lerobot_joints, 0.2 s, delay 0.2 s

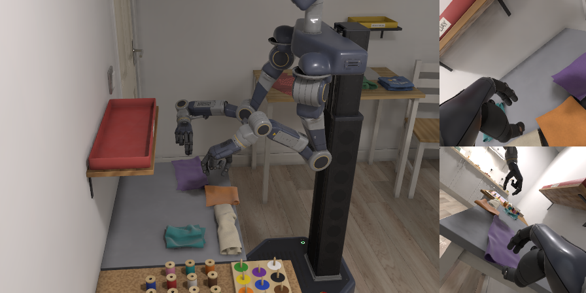R joints 23 32 -3 50 66 -105 -105, 482 -166 36, 0 52 -86, 1 86 52, 31, tips 15 25 124, 24 71 125, 6 71 125, -10 40 66, -21 39 59. L joints 55 -16 -44 133 1 -76 -17, 395 209 143, 17 0 -99, -99 0 -17, 40, tips 15 -20 125, 24 -75 126, 6 -75 126, -10 -40 66, -22 -39 60. Torso joints 580. Base. Camera 515 1616 942, -8 -89 -44, -100 9 0
{"right_j1.pos": 22.5, "right_j2.pos": 32.3, "right_j3.pos": -2.9, "right_j4.pos": 50.0, "right_j5.pos": 66.2, "right_j6.pos": -105.1, "right_j7.pos": -105.1, "right_grip.pos": 33, "right_thumb_x.pos": 14.9, "right_thumb_y.pos": 24.5, "right_thumb_z.pos": 124.4, "right_index_x.pos": 23.6, "right_index_y.pos": 70.8, "right_index_z.pos": 125.2, "right_middle_x.pos": 6.4, "right_middle_y.pos": 70.9, "right_middle_z.pos": 125.0, "right_ring_x.pos": -9.7, "right_ring_y.pos": 40.2, "right_ring_z.pos": 66.0, "right_little_x.pos": -21.3, "right_little_y.pos": 38.8, "right_little_z.pos": 59.3, "left_j1.pos": 55.2, "left_j2.pos": -15.8, "left_j3.pos": -44.1, "left_j4.pos": 133.2, "left_j5.pos": 1.2, "left_j6.pos": -76.1, "left_j7.pos": -16.7, "left_grip.pos": 42, "left_thumb_x.pos": 14.9, "left_thumb_y.pos": -19.6, "left_thumb_z.pos": 124.6, "left_index_x.pos": 23.7, "left_index_y.pos": -74.6, "left_index_z.pos": 125.7, "left_middle_x.pos": 6.4, "left_middle_y.pos": -74.6, "left_middle_z.pos": 125.7, "left_ring_x.pos": -9.8, "left_ring_y.pos": -40.1, "left_ring_z.pos": 65.9, "left_little_x.pos": -21.6, "left_little_y.pos": -38.7, "left_little_z.pos": 59.8, "t1.pos": 580.1, "forward.pos": 0.0, "left.pos": 0.0, "turn_left.pos": 0.0}

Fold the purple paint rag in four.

{"right_j1.pos": 22.2, "right_j2.pos": 33.1, "right_j3.pos": -3.1, "right_j4.pos": 46.7, "right_j5.pos": 66.4, "right_j6.pos": -104.9, "right_j7.pos": -107.5, "right_grip.pos": 33, "right_thumb_x.pos": 14.7, "right_thumb_y.pos": 23.4, "right_thumb_z.pos": 124.0, "right_index_x.pos": 23.6, "right_index_y.pos": 70.2, "right_index_z.pos": 125.2, "right_middle_x.pos": 6.4, "right_middle_y.pos": 70.3, "right_middle_z.pos": 125.1, "right_ring_x.pos": -9.9, "right_ring_y.pos": 40.4, "right_ring_z.pos": 66.1, "right_little_x.pos": -21.1, "right_little_y.pos": 38.8, "right_little_z.pos": 59.3, "left_j1.pos": 55.2, "left_j2.pos": -15.8, "left_j3.pos": -44.1, "left_j4.pos": 133.2, "left_j5.pos": 1.2, "left_j6.pos": -76.1, "left_j7.pos": -16.7, "left_grip.pos": 42, "left_thumb_x.pos": 15.0, "left_thumb_y.pos": -19.3, "left_thumb_z.pos": 124.7, "left_index_x.pos": 23.7, "left_index_y.pos": -74.7, "left_index_z.pos": 125.6, "left_middle_x.pos": 6.4, "left_middle_y.pos": -74.7, "left_middle_z.pos": 125.7, "left_ring_x.pos": -9.9, "left_ring_y.pos": -40.0, "left_ring_z.pos": 65.8, "left_little_x.pos": -21.1, "left_little_y.pos": -38.8, "left_little_z.pos": 59.2, "t1.pos": 580.1, "forward.pos": 0.0, "left.pos": -0.1, "turn_left.pos": 0.0}
